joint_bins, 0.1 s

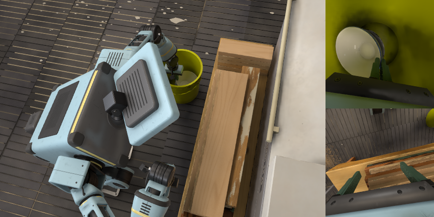R joints 145 46 -68 123 -69 106 -99, 470 -182 705, 0 6 -100, 0 100 6, 110. L joints 57 72 -86 64 140 -11 37, 260 625 125, 10 -2 -100, -100 2 -10, 4. Torso joints 28. Camera 670 -486 2056, -20 41 -89, 96 26 -10

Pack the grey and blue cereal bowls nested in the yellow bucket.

128 128 128 128 128 128 128 255 126 126 130 125 129 127 126 14 128
